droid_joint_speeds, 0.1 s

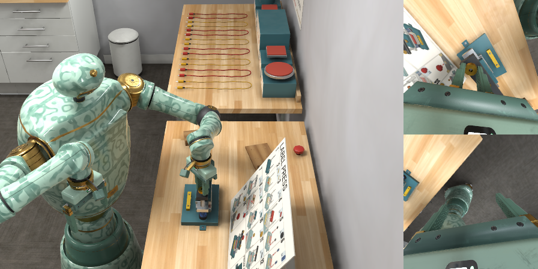R joints 126 64 -85 124 -115 137 -167, 360 -278 1143, 0 0 -100, 0 -100 0, 110. L joints 74 28 -60 106 131 -147 -162, 467 128 962, 0 0 -100, -95 32 0, 25. Torso joints 300. Base. Camera 1171 -887 2147, -45 65 -61, 84 55 -3

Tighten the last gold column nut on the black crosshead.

[0.00, 0.00, 0.00, 0.00, 0.00, 0.00, 0.00, 0.00, 0.00, 0.00, 0.00, 0.00, 0.00, 0.00, -0.02, 1.00, 0.000, 0.000, 0.000, 0.00]
